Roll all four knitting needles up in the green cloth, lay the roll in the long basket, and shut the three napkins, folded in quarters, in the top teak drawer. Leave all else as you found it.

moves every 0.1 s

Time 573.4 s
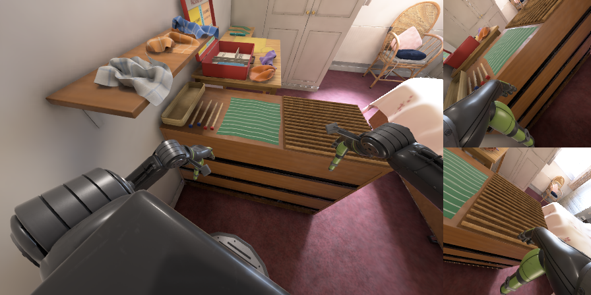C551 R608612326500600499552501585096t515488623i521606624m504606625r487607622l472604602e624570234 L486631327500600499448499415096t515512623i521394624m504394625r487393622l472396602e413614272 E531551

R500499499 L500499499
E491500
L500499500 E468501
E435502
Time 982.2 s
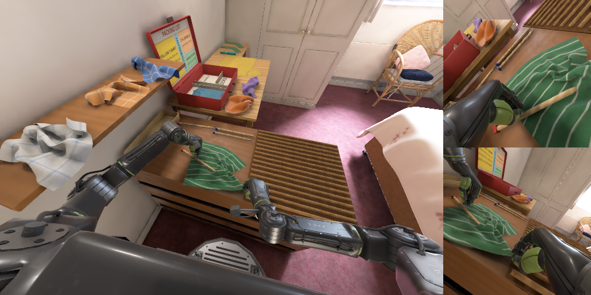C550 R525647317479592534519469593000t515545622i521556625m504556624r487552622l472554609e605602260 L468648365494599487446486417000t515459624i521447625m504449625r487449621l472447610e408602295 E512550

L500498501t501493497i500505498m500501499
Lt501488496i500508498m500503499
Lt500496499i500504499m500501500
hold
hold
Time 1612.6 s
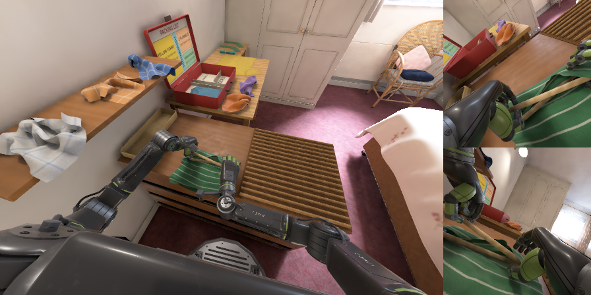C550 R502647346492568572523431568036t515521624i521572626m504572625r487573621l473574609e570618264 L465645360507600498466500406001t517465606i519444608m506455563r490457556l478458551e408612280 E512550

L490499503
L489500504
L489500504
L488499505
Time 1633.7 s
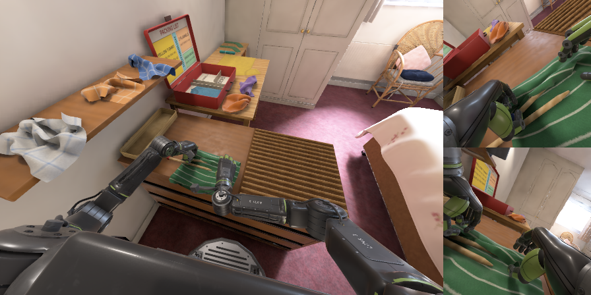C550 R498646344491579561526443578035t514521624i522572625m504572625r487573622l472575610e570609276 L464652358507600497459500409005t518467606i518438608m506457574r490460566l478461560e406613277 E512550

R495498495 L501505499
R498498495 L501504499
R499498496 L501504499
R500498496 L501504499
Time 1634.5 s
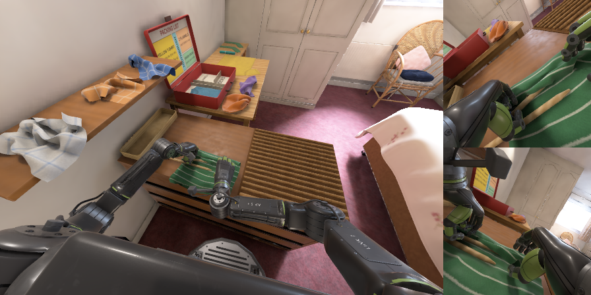C550 R497646342491579561526443578035t514521624i522572625m504572625r487573622l472575610e569610276 L464655359507600498460501409004t518467606i518439607m506457574r490460566l478461560e407613276 E512550

Li499499502
Li499499502
L500504497499500501500
hold
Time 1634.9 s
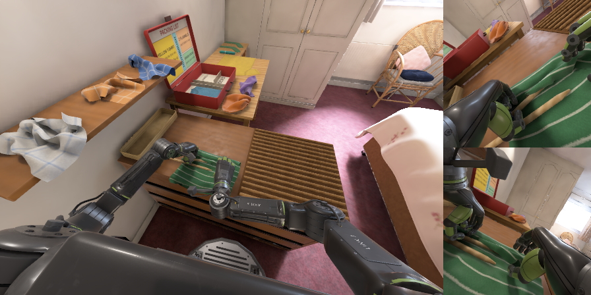C550 R497646341491579561526443578035t514521624i522572625m504572625r487573622l472575610e569610276 L464655359507600499460501409005t518467606i518438608m506457574r490460566l478461560e407613276 E512550

Li500500502
L500504498t500495500i501505501
Li501505500
Li501506500
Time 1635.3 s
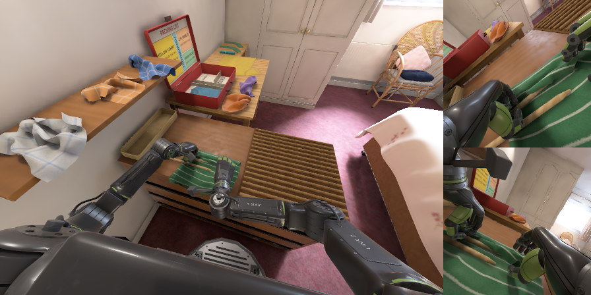C550 R497645342491579561526443578035t514521624i522572625m504572625r487573622l472575610e569610276 L464655359507600499460502409000t518464607i519441608m506457574r490460566l478461560e407613276 E512550

Lt500502499i500501499
Lt500499498i500504498m500500499r500500499l501500499
Lt501496497i501506497m500500497r500500497l501500497
Lt501494497i501507497
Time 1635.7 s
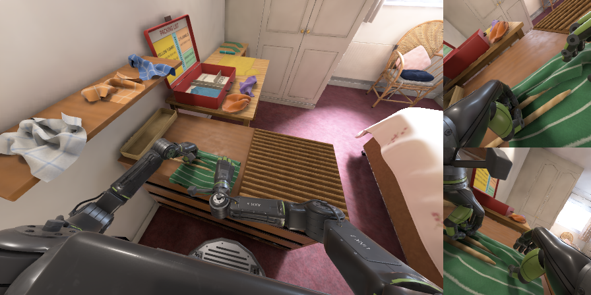C550 R497645341491579561526443578035t514521624i522572625m504572625r487573622l472575610e569610276 L464655359507600499460502409000t518465606i519443607m507457572r490460564l479461558e407613276 E512550

Lm500500497r500500497l501500497
Lt500496498i500504499m500500497r500500497
Lt500499500i500501502m500500497r500500497l500500498
Lt500499500i500500502m500500497l500500498
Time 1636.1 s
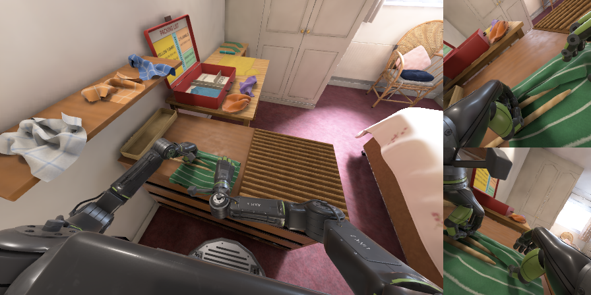C550 R497645342491579561526443578035t514521624i522572625m504572625r487573622l472575610e569610276 L464655359507600498460501409000t518462604i520448605m507457568r491460561l479461555e407613276 E512550

Lm500499498r499499499l500499499
Li500500501
hold
Lt500499500r500499500
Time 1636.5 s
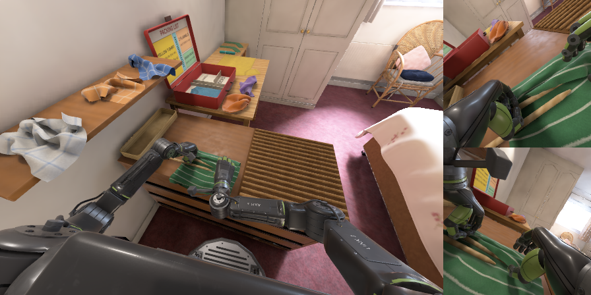C550 R497645342491579561526443578035t514521624i522572625m504572625r487573622l472575610e569610276 L464655359507600498460501409000t518462604i520448605m507456567r490459560l479460554e407613276 E512550

Lm500500501
L501503497
L501502497i500501501
L501499497
L501496497
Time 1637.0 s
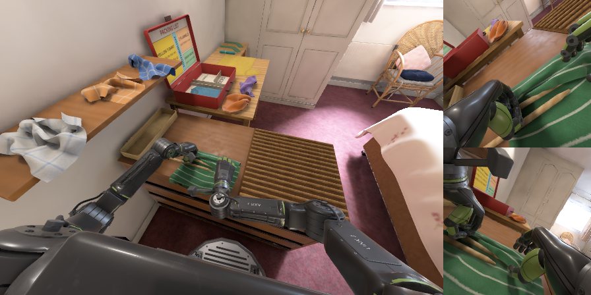C550 R497646341491579561526443578035t514521624i522572625m504572625r487573622l472575610e569610276 L464654358507600497460500409000t518461605i520448606m507456568r490459560l479460554e407613276 E512550

L501494498t500498500
L501492498t500497499i500502500m500500499r500500499
L501490498t500496499i500503500r500499499l500500499
L501490499i500504499m500500498r500499498l500500498
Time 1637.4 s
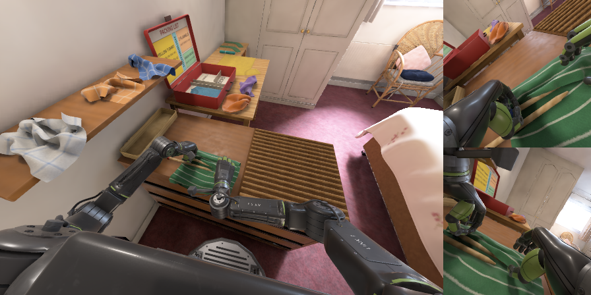C550 R497645341491579561526443578035t514521624i522572625m504572625r487573622l472575610e569610275 L464651358507600497460500409000t518460605i519449607m507456567r490458559l479459554e406613276 E512550

L501491499t500495498i501504498m500500498r500499498l500499498
L501492499t501494497i501505497m500499497r500499498
L501493499r500499498l500499499
Lt500498500i500501500m500500497r500499498l500499498
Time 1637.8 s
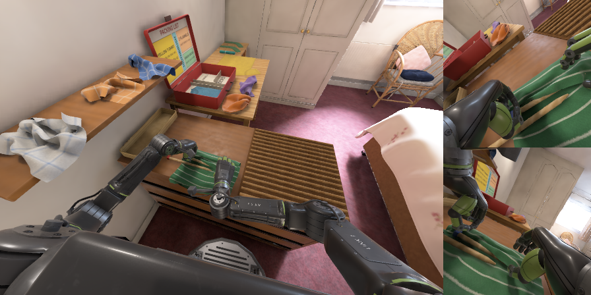C550 R497645341491579561526443578035t514521624i522572625m504572625r487573622l472575610e569610275 L464649357506600497460500409000t518460605i519449606m507455564r490457557l478458552e406612277 E512550

Lt500499500m500501500r499500500l501500500
Li500500501m500501503r500501502l501501502
L497499499t500500499l500501501
L492499500500499500500t500501500i500498500m500500504r500500503l500500503
